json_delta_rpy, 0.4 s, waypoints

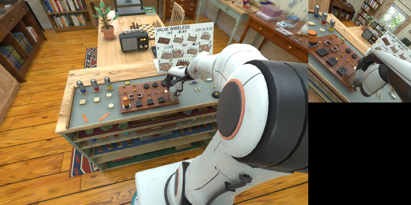R 530 -92 97, 2 1 -100, 99 17 2, 42, tips 22 35 176, 34 99 177, 8 99 177, -14 61 79, -31 60 72. Base. Camera 15 139 672, 62 -14 -77, -23 -97 0

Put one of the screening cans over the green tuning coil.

{"arm": {"position": {"x": 0.1, "y": -0.7, "z": 3.0}, "rotation": {"roll": 0.0, "pitch": 0.2, "yaw": -0.1}, "grip": 0.20, "thumb": {"thumb_x": 2.1, "thumb_y": 30.9, "thumb_z": -8.9}, "index": {"index_x": -2.7, "index_y": -16.4, "index_z": -3.9}, "middle": {"middle_x": 0.0, "middle_y": -16.3, "middle_z": -4.8}, "ring": {"ring_x": -0.2, "ring_y": -0.1, "ring_z": 0.1}, "little": {"little_x": 0.6, "little_y": 0.0, "little_z": -0.1}}, "base": {"forward": 0.1, "left": 0.0, "turn_left": 0.0}}
